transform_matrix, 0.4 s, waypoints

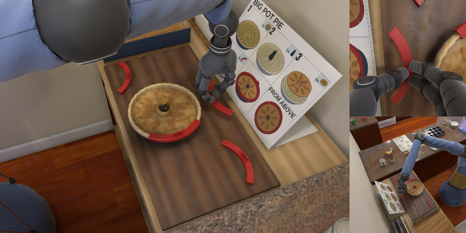R 743 -707 88, 0 -1 -100, -81 59 -1, 0, tips 0 -10 176, 15 12 178, -15 13 178. Base. Camera 114 -999 819, 51 36 -78, 58 -81 0
matrix: -0.587 -0.810 0.004 0.743 -0.810 0.587 -0.007 -0.707 0.003 -0.007 -1.000 0.088; gripper: 0.000; thumb: 0.000 -0.010 0.176; index: 0.015 0.012 0.178; middle: -0.015 0.013 0.178
base: 0.000 0.000 0.000

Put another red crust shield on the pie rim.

matrix: -0.580 -0.814 0.002 0.672 -0.814 0.580 0.000 -0.657 -0.001 -0.001 -1.000 0.157; thumb: 0.000 -0.003 0.174; index: 0.015 0.006 0.176; middle: -0.015 0.007 0.176
